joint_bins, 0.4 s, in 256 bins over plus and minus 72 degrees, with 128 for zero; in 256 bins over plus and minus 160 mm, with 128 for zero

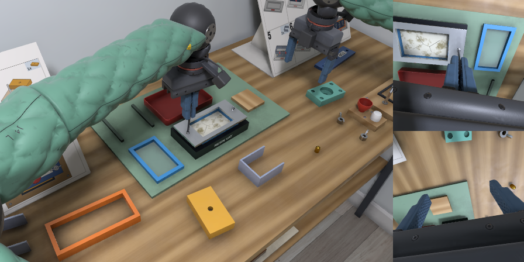R joints 108 70 -95 104 98 -99 -55, 718 -489 138, 0 0 -100, -100 -1 0, 100. L joints 105 12 -96 86 -74 89 66, 773 -153 115, -4 1 -100, 11 99 1, 4. Torso joints 452. Base. Camera 302 246 667, 53 -48 -70, -63 -78 6

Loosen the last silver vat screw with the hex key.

128 128 128 128 128 128 128 233 133 129 121 130 134 119 211 0 128 128 128 128
